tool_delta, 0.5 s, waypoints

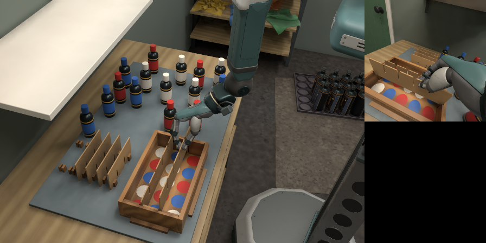R 28 748 694, -16 88 -45, -95 -3 30, 0, tips 15 40 124, 21 54 125, 4 54 125. Base. Camera 1690, 3 69 73, 100 -4 0

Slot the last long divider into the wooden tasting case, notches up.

R483499529t501507498i500495498m500498499
